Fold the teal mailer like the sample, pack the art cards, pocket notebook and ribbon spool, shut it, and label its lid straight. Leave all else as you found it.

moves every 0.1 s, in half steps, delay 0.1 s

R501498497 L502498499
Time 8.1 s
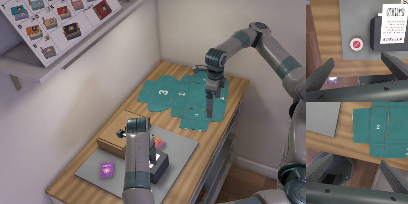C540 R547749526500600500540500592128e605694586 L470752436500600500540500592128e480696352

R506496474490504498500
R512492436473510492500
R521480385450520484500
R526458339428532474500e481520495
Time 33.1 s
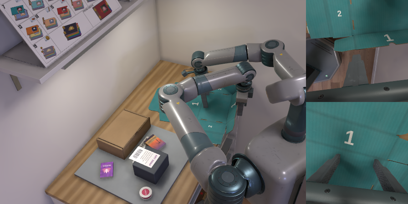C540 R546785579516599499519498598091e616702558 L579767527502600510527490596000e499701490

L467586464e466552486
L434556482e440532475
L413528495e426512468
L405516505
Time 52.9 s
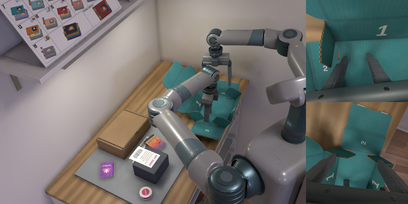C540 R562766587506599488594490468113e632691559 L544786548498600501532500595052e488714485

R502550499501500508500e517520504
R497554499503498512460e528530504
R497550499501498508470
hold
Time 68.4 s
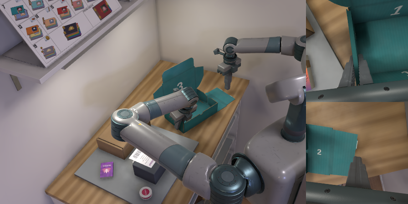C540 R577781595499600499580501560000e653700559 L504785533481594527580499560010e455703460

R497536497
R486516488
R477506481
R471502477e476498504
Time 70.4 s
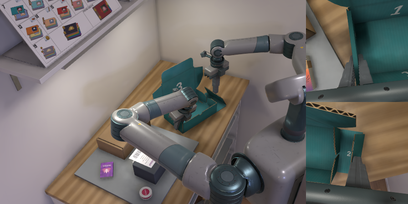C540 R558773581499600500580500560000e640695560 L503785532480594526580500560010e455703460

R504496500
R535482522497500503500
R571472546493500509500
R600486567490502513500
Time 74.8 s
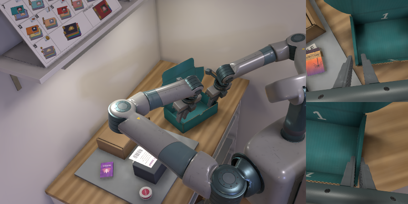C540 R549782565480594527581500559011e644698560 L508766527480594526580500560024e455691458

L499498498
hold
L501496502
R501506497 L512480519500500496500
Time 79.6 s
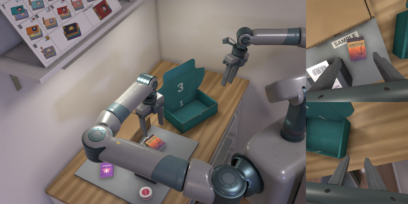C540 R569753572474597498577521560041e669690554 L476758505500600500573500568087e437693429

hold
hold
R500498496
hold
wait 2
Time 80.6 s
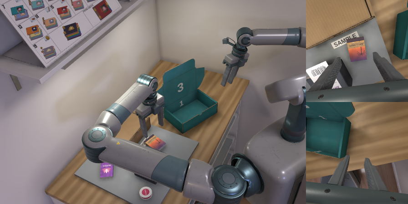C540 R569753572474597499577521560041e669690554 L476761504500600500573500568087e437693429

L500630500
L501604497502498499500e500556504
L501568497e500534504
R501496497 L501534497
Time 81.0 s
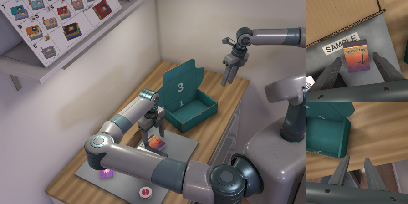C540 R569753572474597498577521560041e669690554 L476780505500600500572500569087e436704430

hold
L501504497501500502500
L501500497501500502471
hold
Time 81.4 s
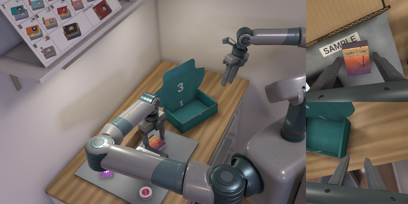C540 R569753572474597499577521560041e669689554 L476783505500600500572500569087e436706430

L501498497500500500500
hold
L499490498
L499452498
L502408499
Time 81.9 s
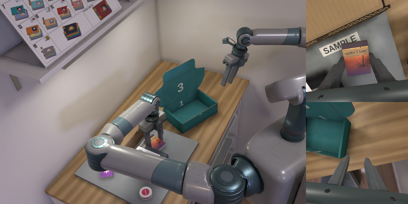C540 R569753572474597498577521560041e669689554 L476783504500600500572500569064e436706430

L509376507500502500500
L520370517500504500500
L544394542500508500500e529444555
L566428570500512500500e547456587
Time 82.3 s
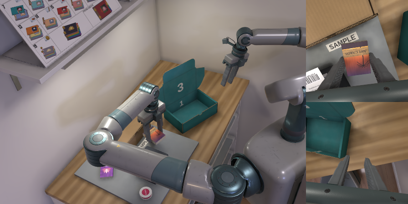C540 R569752572474597499577521560041e669689554 L477767506500600500573500569064e437698430

L585462590500512500500e564472612
L596482601500514500500
L600492603500514500500
L600494603502512499500
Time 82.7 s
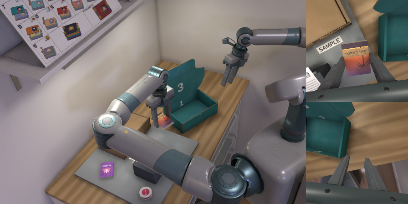C540 R569753572475597498577521560041e669690554 L489758518500600499577500564064e445692445

L599498602503510501500
L599502602e599502606
L596520599503504501500e600512599
L586538592e595524586
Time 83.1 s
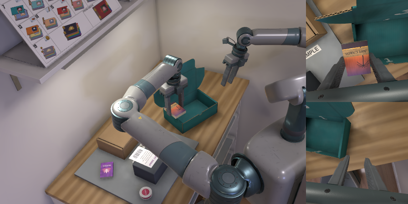C540 R569753572474597499577521560041e669690554 L504758535500600499581500559064e459692463

L561536563
L532524534
hold
hold
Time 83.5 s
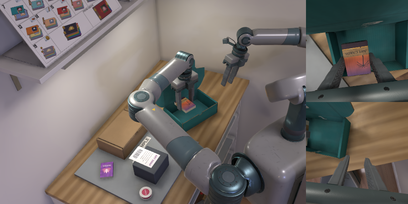C540 R569753572474597498577521560041e669689554 L516763548499600500581501559064e471695475

hold
L501498497
L501504497
L501536497
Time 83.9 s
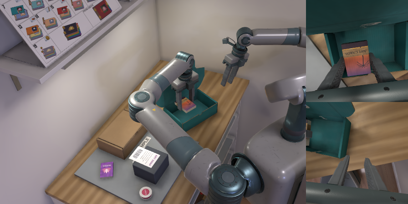C540 R569753572474597499577521560041e669689554 L516764548500600500581500559064e472695475

L498572496
L498602496
L497608499e505564507
L499590498
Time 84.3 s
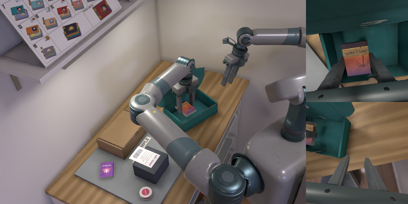C540 R569753572474597498577521560041e669689554 L516773548500600500581500559064e472701475

L501560497500502500510
L500530496
hold
hold
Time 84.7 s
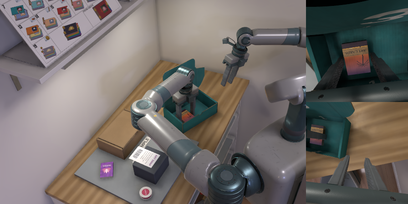C540 R569753572474597498577521560041e669689554 L516785548500600500581500558074e472707476

hold
L499498498
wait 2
L502452495
L501404493
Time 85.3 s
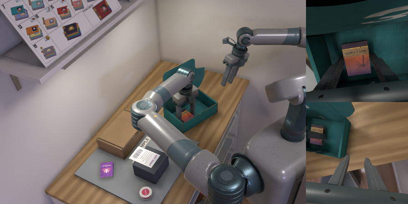C540 R569753572474597498577521560041e669689554 L516785548500600500582500558074e472708476

L497366488e495426493
L488362477e487418484
L463384457
L431418434500500500506
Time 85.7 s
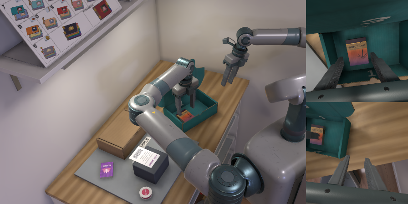C540 R569753572474597498577521560041e669690554 L516769547500600500581500558074e470698474

L404452417499502498500
L390476407499504498500
L385490403499510498500
L383498402500516500500e415502397
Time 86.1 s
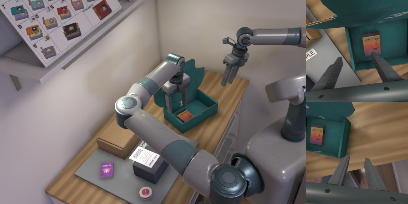C540 R569753572474597498577521560041e669689554 L503758536500600501582500557080e458692462

L383498402498520501500
L383498402498522501500
L383498402498522501500
L383498402500522500500
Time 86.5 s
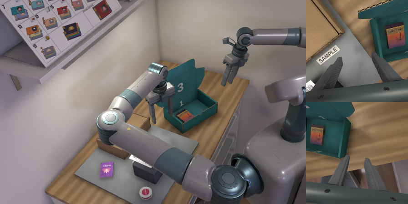C540 R569753572474597498577521560041e670690554 L484758521500600500587500549080e445693445

L383500402500522500500e446512386
L383500402500524500500e452506381
L383498402498524501500
L383500402498522501500
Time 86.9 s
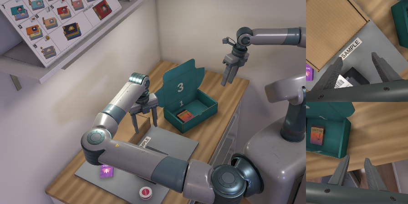C540 R569752572474597498577521560041e670689554 L465758505500600501593499538080e435694425

L383498402498522501500
L383498402498522501500
L385498401500522500500
L385502403500522500500e489510401
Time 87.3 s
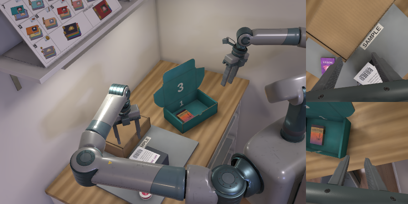C540 R569753572474597498577521560041e669690554 L447758490500600500597500525080e430696406

L390518409501522502500e493512405
L400542416499522503500
L423580435499518503500
L448604454498512501500
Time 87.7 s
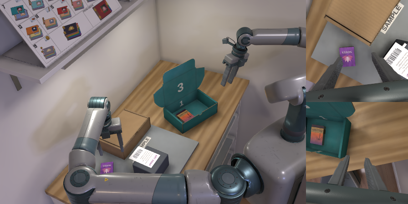C540 R569752572474597499577521560041e669689554 L429761475500600501599499513080e428698390

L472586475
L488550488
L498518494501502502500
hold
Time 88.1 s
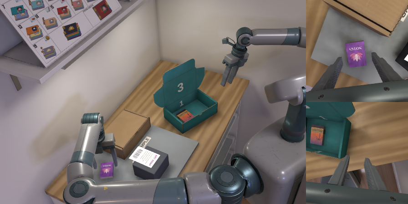C540 R569753572475597499577521560041e669689554 L422774470501600500600499508080e428704385

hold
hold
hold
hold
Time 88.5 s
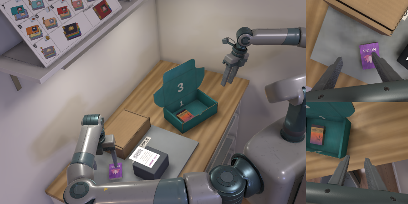C540 R569753572475597499577521560041e669689554 L422775470500600500600500507080e428704384

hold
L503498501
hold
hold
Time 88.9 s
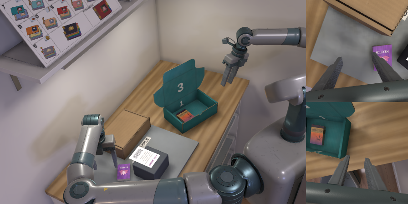C540 R569753572475597499577521560041e669689554 L422775470500600500600500507080e428704384

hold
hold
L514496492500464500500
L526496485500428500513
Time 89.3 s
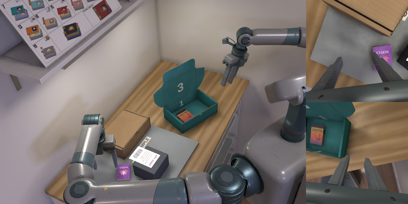C540 R569753572475597499577521560041e669689554 L422775470500600500600500508080e428704385

L535498479500400500500e502496484
L538498477500390500500
L542498480500386500500
L542500482500386500500
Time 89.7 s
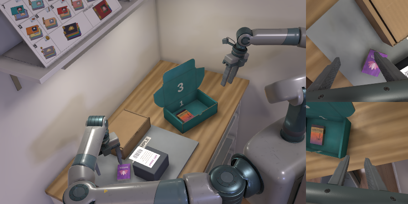C540 R569753572475597499577521560041e669690554 L427775467500600500582500557093e428704382

L545500488500384500500
L546502491502386499500
L549504493502390499500e501500502
L550504494501400497500e500494506
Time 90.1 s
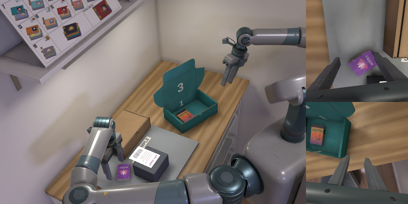C540 R569752572475597499577521560041e669690554 L434776465499600500533500594093e428705380

L537502495499428498500e499494509
L523500497e499498509
L510498498500482500500e499502509
hold
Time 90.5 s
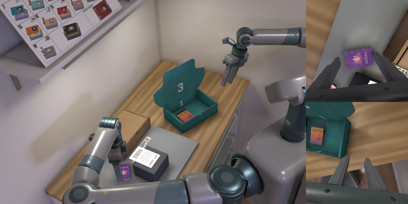C540 R569753572475597499577521560041e669690554 L439776465500600500496500600093e428704380

L504498498
hold
L502498499
L502500499
L501516502500502500500
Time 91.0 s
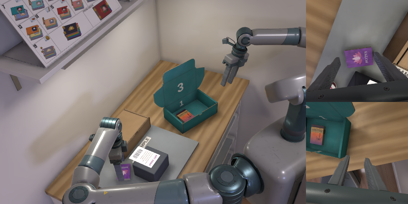C540 R569753572475597499577521560041e669689554 L440776465500600500494500600093e428704380

L502532506
L502538506
L502532504
L502520499
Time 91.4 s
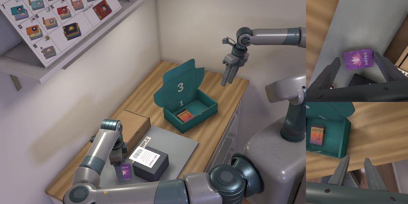C540 R569753572475597499577521560041e669689554 L440780466500600500495500600093e428706381

hold
hold
L502500499500500500482
hold
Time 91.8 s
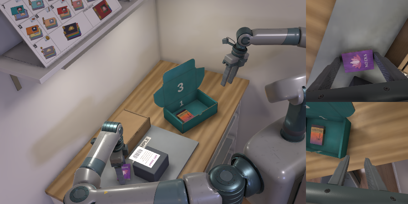C540 R569753572475597499577521560041e669689554 L440783466500600500495500600093e428707382

hold
hold
L499492498
L488460498
L478420499
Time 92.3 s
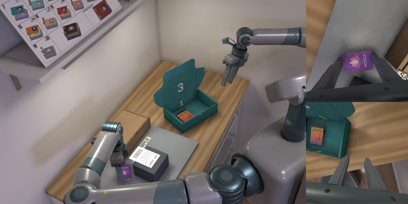C540 R569753572474597499577521560041e669689554 L440783466500600500495500600080e428707382

L478384499
L489370505500502500500e500456506
L519386529500512500500e500454541
L549414555500524500500
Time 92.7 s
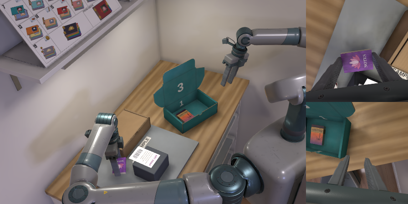C540 R569753572475597499577521560041e669689554 L436768466500600500495500600080e428702381

L577448580500534500500
L594474595500542500500
L603490600500544500500
L605496601500546500500e517486629
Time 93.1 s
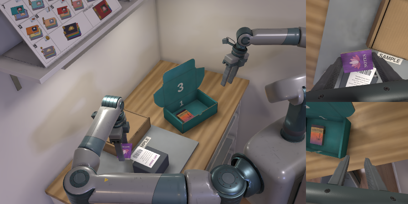C540 R569753572475597499577521560041e669689554 L446758477500600500511500599080e428697394

L605498601500546500500
L606498603502548499500
L607498605502548499500
L606500603502548499500
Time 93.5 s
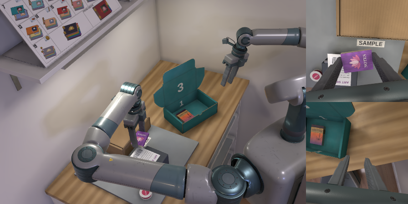C540 R569753572475597499577521560041e669690554 L462757493500600499536501593080e432695414

L606500603502546499500
L606500603502546499500e558498628
L606500603502546499500e567496628
L605500601503548501500
